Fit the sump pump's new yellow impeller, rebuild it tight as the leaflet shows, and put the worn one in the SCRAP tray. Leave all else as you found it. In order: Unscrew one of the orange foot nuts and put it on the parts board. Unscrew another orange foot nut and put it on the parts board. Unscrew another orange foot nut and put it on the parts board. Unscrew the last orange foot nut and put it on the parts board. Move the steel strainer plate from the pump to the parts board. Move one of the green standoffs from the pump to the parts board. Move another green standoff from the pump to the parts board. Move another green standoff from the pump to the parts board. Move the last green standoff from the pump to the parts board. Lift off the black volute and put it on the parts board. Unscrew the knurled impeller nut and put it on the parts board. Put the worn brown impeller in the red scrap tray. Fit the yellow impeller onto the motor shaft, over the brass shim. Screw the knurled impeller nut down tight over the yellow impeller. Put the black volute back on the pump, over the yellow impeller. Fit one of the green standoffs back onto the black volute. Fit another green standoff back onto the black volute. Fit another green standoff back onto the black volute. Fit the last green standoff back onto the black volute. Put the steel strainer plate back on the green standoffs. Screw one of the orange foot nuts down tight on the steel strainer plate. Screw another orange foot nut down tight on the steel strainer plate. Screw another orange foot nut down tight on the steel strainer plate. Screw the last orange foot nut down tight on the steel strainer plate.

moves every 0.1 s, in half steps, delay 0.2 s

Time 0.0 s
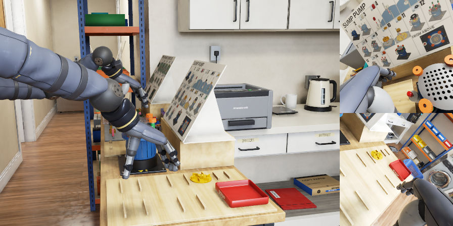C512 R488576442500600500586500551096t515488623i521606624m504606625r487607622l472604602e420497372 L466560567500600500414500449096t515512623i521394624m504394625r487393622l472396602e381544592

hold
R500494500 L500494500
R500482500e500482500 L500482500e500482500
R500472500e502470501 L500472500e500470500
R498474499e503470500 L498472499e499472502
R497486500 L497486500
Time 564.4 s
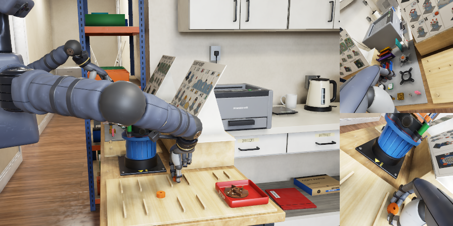C512 R507607506499600504482496598019t515529624i523563625m506563625r490540564l479539558e478531418 L423553627500600500415500448096t515512623i521394624m504394625r487393622l472396602e333538638

Ri499494499m500494498r500500497
R500486500i499493498r500500497l500500498
R500462500r500500497l500500498
R499454502500498500500l500500498
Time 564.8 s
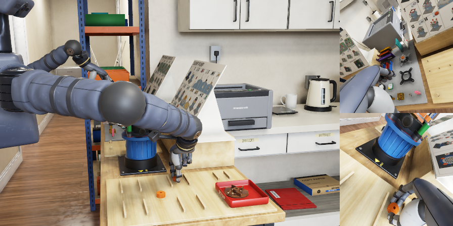C512 R507606506499600504482496598019t515529624i523563625m506563625r490540561l479540555e477531417 L423553627500600500415500448096t515512623i521394624m504394625r487393622l472396602e333538638

R499462502500494500500i500494498r500501497l500501498e496486499
R499466502500486500500e502486504
R499458502500476500500r500501498l500501498e505484510
R495438506500458500500
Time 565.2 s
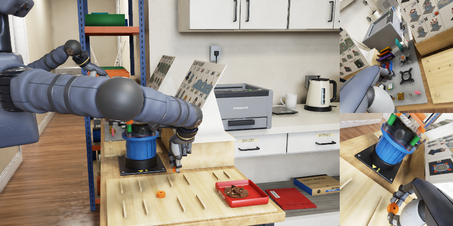C512 R507596506500600504475496597018t515529624i524562625m506562625r490541558l478541553e477528417 L423553627500600500415500448096t515512623i521394624m504394625r487393622l472396602e332538638

R488412514500434500500
R478400523499416502500r500501499
R466400537499406502500e539466593
R456410549499400502500e534458608
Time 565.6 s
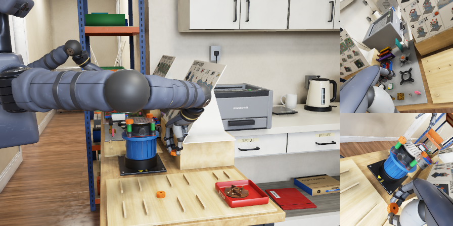C512 R504580509498600503436496577018t515529624i524562625m506562625r490542557l478541551e482524425 L423553627500600500415500448096t515512623i521394624m504394625r487393622l472396602e332538638

R447424557498398499500
R440438565498398499500
R435452568497398500500e510472634
R431464572497400500500e499476638
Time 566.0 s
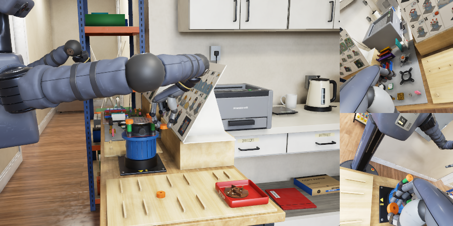C512 R494562521497600501401497512018t515529624i524562625m506562625r490542556l478541551e489516450 L423553627500600500415500448096t515512623i521394624m504394625r487393622l472396602e333538638

R428472575499400502500e486478637
R424482577499400502500e466452636
R423490579498400499500e440420633
R424496577500406497500e425420625
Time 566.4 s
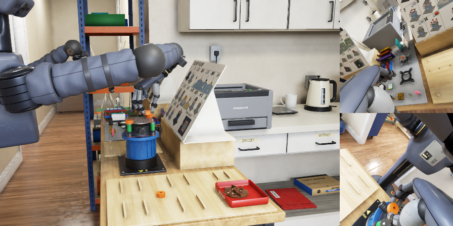C512 R478556537497600498421496439018t515529624i524562625m506562625r490542556l478541551e486509480 L423553627500600500415500448096t515512623i521394624m504394625r487393622l472396602e332538638

R429502571500414500500e425446607
R446512554502428501500e443472577
R473520529502448501500e468494544
R491522511500466500500e487504518
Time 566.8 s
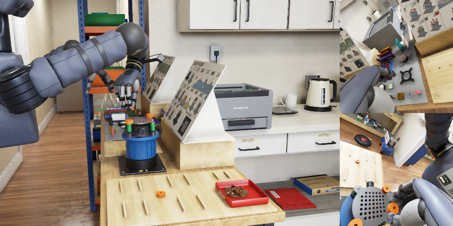C512 R464557552499600496474496404018t515529624i524562625m506562625r490542556l478541551e471496504 L423553627500600500415500448096t515512623i521394624m504394625r487393622l472396602e332538638

R499518502500480500500e496506507
R498512499502490501500
hold
R500500500
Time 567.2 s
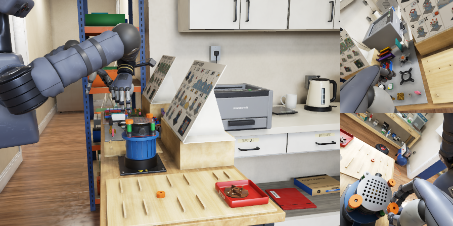C512 R462561554500600496492496400018t515529624i524562625m506562625r490542556l478541551e469497506 L423553627500600500415500448096t515512623i521394624m504394625r487393622l472396602e333538638

R500500500500500500500
hold
R501502498
R503504497500498497500
R503506497
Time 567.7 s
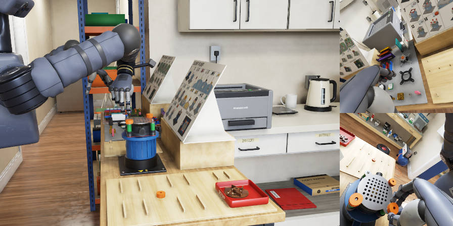C512 R462561554499600496492496400018t515529624i524562625m506562625r490542556l478541551e470498506 L423553627500600500415500448096t515512623i521394624m504394625r487393622l472396602e333538638

R501508498
R501508498
R500508500
R500506500
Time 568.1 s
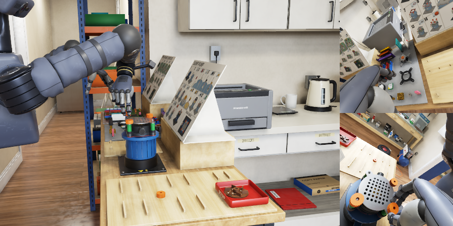C512 R463563553501600496493496400018t515529624i524562625m506562625r490542556l478541551e470498506 L423553627500600500415500448096t515512623i521394624m504394625r487393622l472396602e333538638

R500506500
R500504500
hold
hold
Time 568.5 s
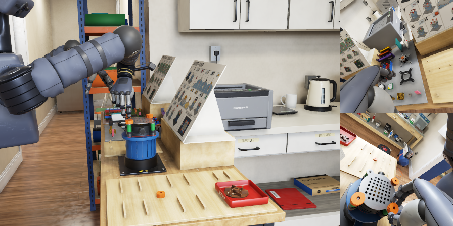C512 R463564554501600496493496400018t515529624i524562625m506562625r490542556l478541551e470499506 L423553627500600500415500448096t515512623i521394624m504394625r487393622l472396602e333538638

R500502500500546500500e508506494
R500502500500592500500
R502502501502608501500e528512466
R502502501502608501500t502511497r499501499e538518449
R500502500502608501500e552534426
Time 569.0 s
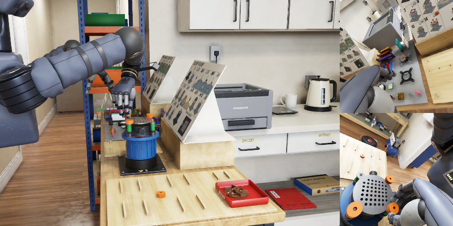C512 R463564554499600496451496413018t515529624i525562625m507562625r490542556l478541551e474501503 L423553627500600500415500448096t515512623i521394624m504394625r487393622l472396602e332538638

R500502500502610501500e555538410
R501502498502610501500e551540399
R501502498503608500500
R500502500503608500500
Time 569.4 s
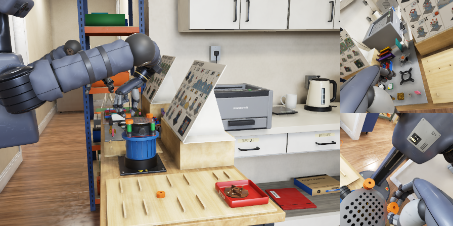C512 R463564554497600498403497478018t515529624i525562625m507562625r490543556l478541551e484508484 L423553627500600500415500448096t515512623i521394624m504394625r487393622l472396602e332538638

R498502499501610498500e508476394
R498502499503610500500e495456404
R500502500503606500500e479434422
R498502499503598500500
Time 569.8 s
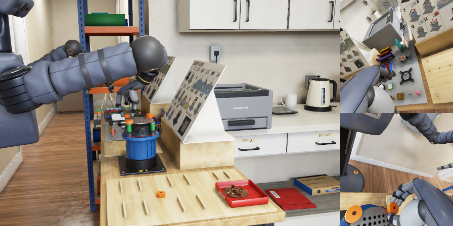C512 R463564554498600502424498565018t515529624i524562625m507562625r490543556l478541551e486503462 L423553627500600500415500448096t515512623i521394624m504394625r487393622l472396602e332538638

R497502500502590501500e439382488
R497502500502572501500
R500502500501546498500
R499502502500526500500
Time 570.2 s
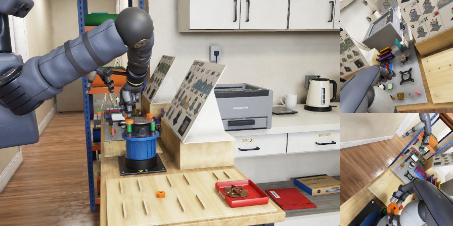C512 R463564554499600504476496597018t515529624i524561625m506562625r490543556l478541551e475481458 L423553627500600500415500448096t515512623i521394624m504394625r487393622l472396602e333538638

R500502500500520500500t504512497
R500502500498520499500
R497502500498520499500
R498502499498520499500e467472524
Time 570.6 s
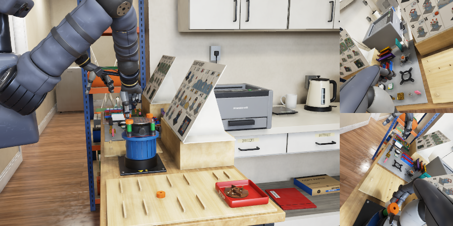C512 R463564554500600505497495600018t515529624i524562625m506562625r490543556l478541551e464469464 L423553627500600500415500448096t515512623i521394624m504394625r487393622l472396602e333538638

R498502499498518499500e481486513
R498502499500518500500e484488513
R498502499500520500500
R497502500498520499500
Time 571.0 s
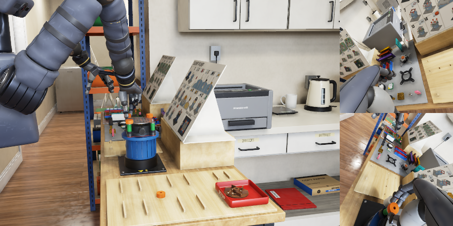C512 R463564554501600504512496599018t515529624i524562625m506562625r490543556l478541551e459464468 L423553627500600500415500448096t515512623i521394624m504394625r487393622l472396602e333538638

R497502500498536499500
R499502502500562500500
R499502502501582498500
R499502502501596498500e492504562
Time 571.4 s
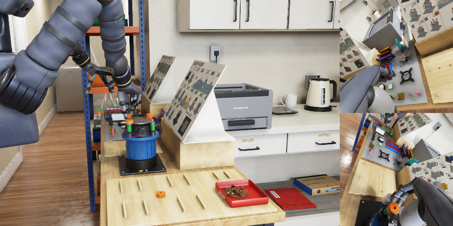C512 R463564553501600503536497593018t515530624i524562625m506563625r490543556l478541551e462467467 L423553627500600500415500448096t515512623i521394624m504394625r487393622l472396602e332538638

R499502504501604498500e502520578
R499502504500608500500e523548585
R500502503500610500500e530566588
R500502503497610500500
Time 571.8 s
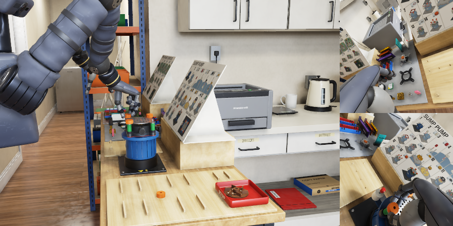C512 R463564554504600502593495536018t515529624i524562625m506563625r490543556l478541551e464472482 L423553627500600500415500448096t515512623i521394624m504394625r487393622l472396602e332538638

R500502503497610500500
R497502503498610499500
R499502502500608500500e499550562
R500502503499608502500e524574546
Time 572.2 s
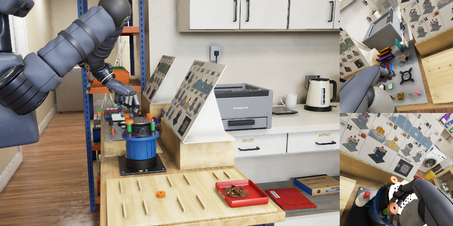C512 R463564554504600499593496465018t515529624i524562625m506562625r490543556l478541551e462480499 L423553627500600500415500448096t515512623i521394624m504394625r487393622l472396602e332538638

R502502501499602502500e507548538
R500502503499564502500
R499500502500522500500
R500500500500504500500
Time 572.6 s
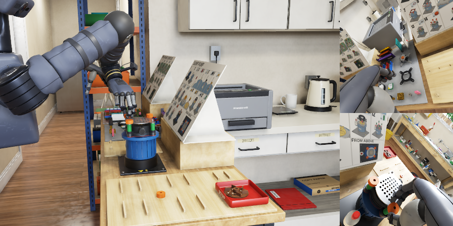C512 R463564554503600497544496410018t515529624i524562625m506563625r490543556l478541551e464489507 L423553627500600500415500448096t515512623i521394624m504394625r487393622l472396602e333538638

hold
Rt502508499i499495499m500496499
R500502500499498502500t501503500i499498500m500499500
R500502500499492502500t500499500i500501500m500501500e507508498
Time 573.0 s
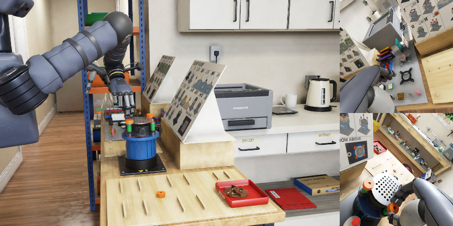C512 R463564554503600496540496408018t516529624i525562625m506563625r490543556l478541551e464489507 L423553627500600500415500448096t515512623i521394624m504394625r487393622l472396602e332538638

R500502500499474502500t500498500i500502500m500502500e512510492
R500502500500452500500t500497500i500503500m500503500
R500500500500424500500t500497500i500503500m500503500e501472474
R498498499500400500500m500503500
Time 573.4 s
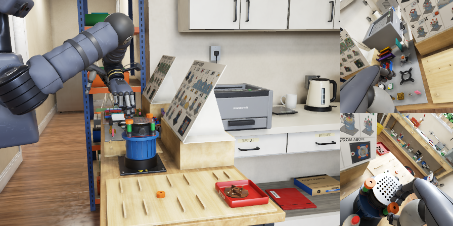C512 R463565554503600496552495415022t516527624i525564625m506565625r490543556l478541551e465490505 L423553627500600500415500448096t515512623i521394624m504394625r487393622l472396602e333538638

R497498497500390500500i500503500m500503500r500499502l500499502
R500500497500388500500r500498506l500499503
R501500498500388500500i499502500r500499505l501497504
R501500498499388502500l501499505
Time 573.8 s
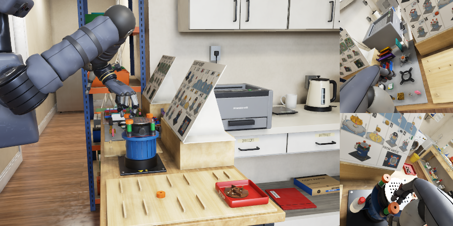C512 R463565554505600499597495474028t515525624i525568625m506569625r490542557l478541552e469484493 L423553627500600500415500448096t515512623i521394624m504394625r487393622l472396602e332538638

R501498498499388502500r500500502e546518390
R501500498500390500500r500500502l500501503
R501500498502396501500r500500502l500500502e535536391
R501500498502404501500r500500502
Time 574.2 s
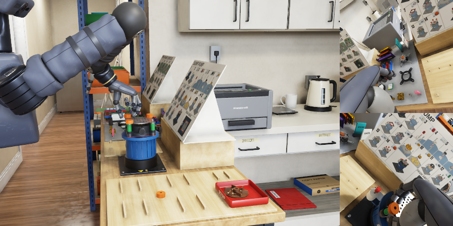C512 R463564554504600501583496556030t515525624i524569625m506569625r490541562l478539558e479488471 L423553627500600500415500448096t515512623i521394624m504394625r487393622l472396602e332538638

R503498500502416501500r500500502
R503500500500428503500
R503500500500436503500r500499501e506518468
R503500503502438501500
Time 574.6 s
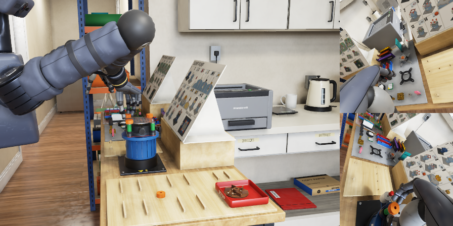C512 R462564553502600503527496596030t515525624i524569625m506569625r490541565l478539559e483495455 L423553627500600500415500448096t515512623i521394624m504394625r487393622l472396602e332538638

R503500503500438500500r500499501e525568489
R503500500500436500500e534604494
R504502498499434502500e529610509
R503502500499422502500e523614532
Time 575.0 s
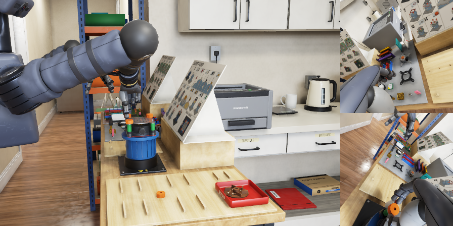C512 R462564554500600503480497598030t515525624i524569625m506569625r490540566l478539559e487508452 L423553627500600500415500448096t515512623i521394624m504394625r487393622l472396602e332538638

R502500501500406500500e513594558
R500500503500394500500
R499500502498388499500
R499500502498386499500e485506611
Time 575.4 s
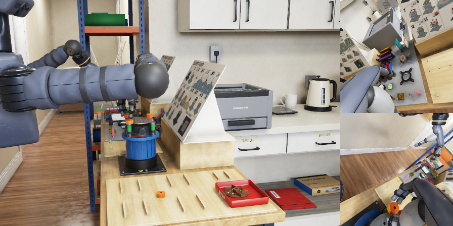C512 R463564553498600503425496566030t515525624i524569625m506569625r490540566l478539559e490527463 L423553627500600500415500448096t515512623i521394624m504394625r487393622l472396602e333538638

R499500502498386499500e478484610
R499500502498386499500
R499500502497386497500e463460600
R499500504498388496500e456420586
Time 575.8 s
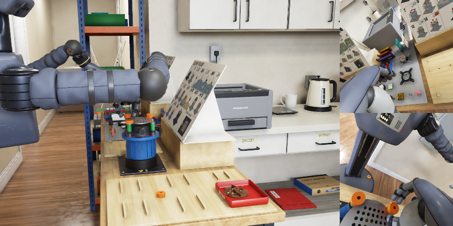C512 R463564553496600500401496487030t515525624i524569625m506569625r490540566l478539559e486527486 L423553627500600500415500448096t515512623i521394624m504394625r487393622l472396602e332538638

R500498503498388496500e448400574
R500498500498386496500e441398563
R501498498500386497500e444410547
R503498497500412497500e461442527
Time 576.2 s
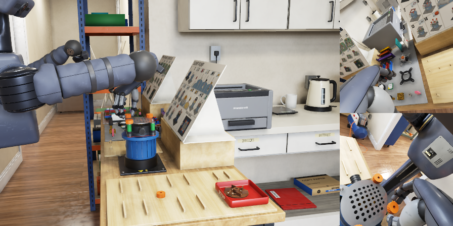C512 R462565554497600497445496416030t515525624i524569625m506569625r490540566l478539559e476509503 L423553627500600500415500448096t515512623i521394624m504394625r487393622l472396602e333538638

R501498498498458499500
hold
R503500500
hold
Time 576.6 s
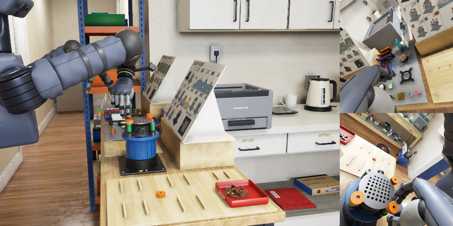C512 R462564554499600496493496400030t515525624i524569625m506569625r490540566l478539559e471502506 L423553627500600500415500448096t515512623i521394624m504394625r487393622l472396602e333538638

hold
R500500500501502498500t500504500i500496500m500496500
R500500500501504498500i500495500m500495500
R500498500500504500500t500504500i500495500m500495500
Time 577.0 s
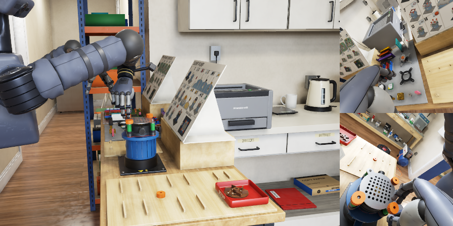C512 R463564554500600496492496400028t515525624i524568625m506568625r490540566l478539559e471502506 L423553627500600500415500448096t515512623i521394624m504394625r487393622l472396602e333538638

R500498500500508500500t499504500i500495500m500495500
R500500500500526500500t499501500i500494500m500495500
R500500500500548500500t500503499i500498499m500498499e508504491
R500500500500576500500t501508498i499497499m500497498r500501498l501500498
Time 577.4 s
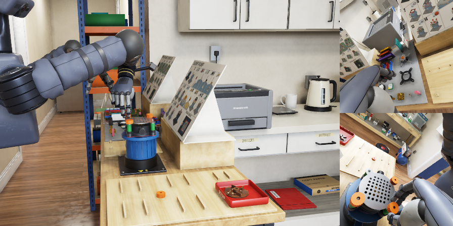C512 R463564554500600496482496402020t515528625i524564626m507564626r490540566l478539559e472502506 L423553627500600500415500448096t515512623i521394624m504394625r487393622l472396602e333538638

R500500500500600500500t502511497i499496498m499496497r500500497e527506462
R501500498502610501500r500500497l501501497
R501500498503612500500t502511497i499494498m500495498r500500497e552528421
R500500497502612501500r500500497l501500498e555540405
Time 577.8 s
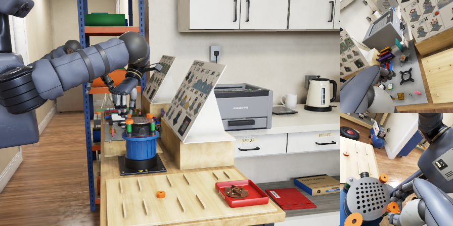C512 R463564554498600497423497436019t515530624i524564625m506563625r490540563l479540557e477504498 L423553627500600500415500448096t515512623i521394624m504394625r487393622l472396602e333538638

R500500497502612501500t501511497i499493498r500500497l500500498e545528394
R498500499500612500500t501512497r500500497l500500498
R498498499500612500500m499495498r500501497l500500498e517484391
R498498499503612500500t502512497r500501497l500501498e501462396
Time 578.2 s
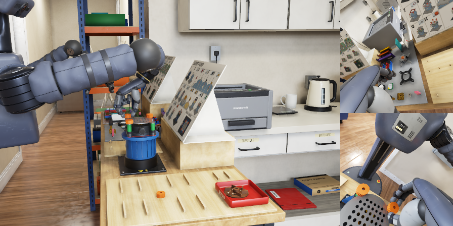C512 R463564554497600500400497505018t515530624i524563625m507563625r490540560l479540554e486509476 L423553627500600500415500448096t515512623i521394624m504394625r487393622l472396602e332538638

R498500499503612500500
R497500500503604500500e473426436
R497500500503594500500m500495499r500501499l500501499
R497498500500574500500e444394497
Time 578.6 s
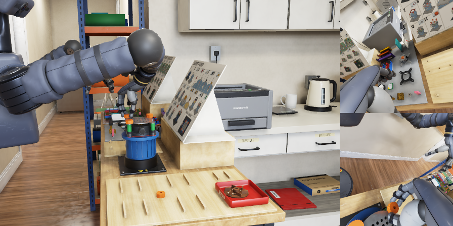C512 R463564554498600502438497578018t515530624i524563625m506563625r490541557l478541552e484497458 L423553627500600500415500448096t515512623i521394624m504394625r487393622l472396602e332538638

R497498500500544500500
R499500502501524498500t504513497r500501499
R499500502501520498500
R499500502498518499500
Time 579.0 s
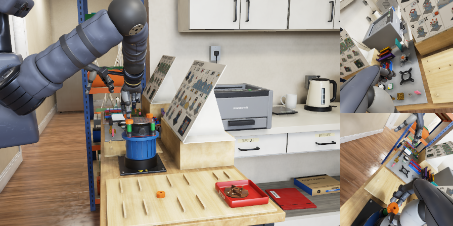C512 R463564554499600504480496598018t514529624i524562625m506562625r490542556l478542551e475481458 L423553627500600500415500448096t515512623i521394624m504394625r487393622l472396602e332538638

R497500500498518499500
R499500502498518499500
R499500502498518499500
R499500502500518497500
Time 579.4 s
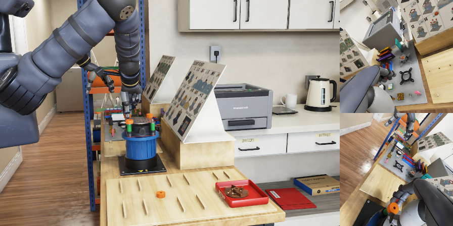C512 R463564554499600504494496600018t515529624i524562625m506562625r490543556l478542551e467471462 L423553627500600500415500448096t515512623i521394624m504394625r487393622l472396602e333538638

R497500500500518497500e458466528
R497500500498518499500e477484515
R499500502498520499500e484490513
R497500500498524499500e491494508
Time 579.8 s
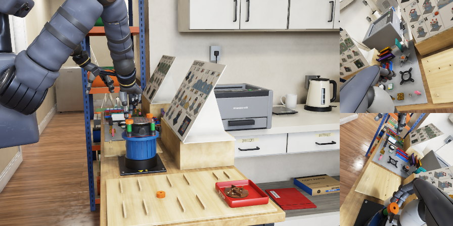C512 R463564554500600504509496600018t514529624i524562625m506562625r490543556l478542551e459465467 L423553627500600500415500448096t515512623i521394624m504394625r487393622l472396602e333538638

R499500502498530499500
R499500502500534497500
R499500502500536497500t505513496i498494498
R500500503500536497500
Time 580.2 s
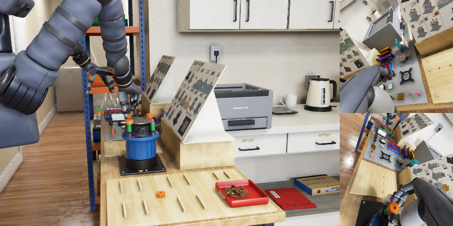C512 R463564553501600504529496596018t514530624i524562625m506563626r490543556l478542551e461466467 L423553627500600500415500448096t515512623i521394624m504394625r487393622l472396602e333538638

R499500502500536497500
R497500503498554499500
R499500504498582499500e483496564
R499500504500602497500e508524577
